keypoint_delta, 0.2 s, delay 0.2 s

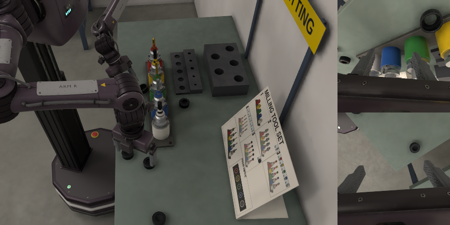R -109 863 536, -1 100 0, 90 1 -44, 110. L -182 1054 1022, 46 84 -30, 57 -2 82, 68. Base. Camera 1174, -1 78 63, 100 1 0

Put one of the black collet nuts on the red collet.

R499500500 L469560470532461552596461524 B500500500
